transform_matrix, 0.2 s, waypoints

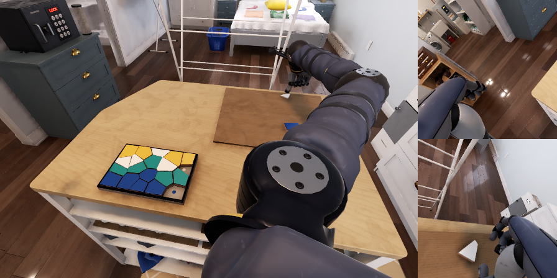R 141 -912 53, 0 0 -100, -24 -97 0, 28, tips 16 17 107, 16 76 108, 6 44 74, -10 40 66, -21 39 59. L 610 -9 232, 0 0 -100, -100 0 0, 96, tips 15 12 123, 21 -106 124, 4 -106 125, -13 -107 122, -28 -104 102. Base. Head -61 44. Camera 90 -72 496, 35 -63 -70, -88 -48 0
right matrix: 0.971 -0.239 -0.004 0.141 -0.239 -0.971 0.004 -0.912 -0.004 -0.003 -1.000 0.053; gripper: 0.028; thumb: 0.016 0.017 0.107; index: 0.016 0.076 0.108; middle: 0.006 0.044 0.074; ring: -0.010 0.040 0.066; little: -0.021 0.039 0.059
left matrix: 0.004 -1.000 0.005 0.610 -1.000 -0.004 0.004 -0.009 -0.004 -0.005 -1.000 0.232; gripper: 0.096; thumb: 0.015 0.012 0.123; index: 0.021 -0.106 0.124; middle: 0.004 -0.106 0.125; ring: -0.013 -0.107 0.122; little: -0.028 -0.104 0.102
base: 0.000 0.000 0.000
head: -1.067 0.772

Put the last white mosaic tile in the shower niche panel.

right matrix: 0.971 -0.238 -0.004 0.145 -0.238 -0.971 0.004 -0.915 -0.005 -0.003 -1.000 0.048; ring: -0.010 0.040 0.065; little: -0.021 0.039 0.060
left matrix: 0.004 -1.000 0.004 0.610 -1.000 -0.004 0.004 -0.008 -0.004 -0.004 -1.000 0.232
head: -1.065 0.772
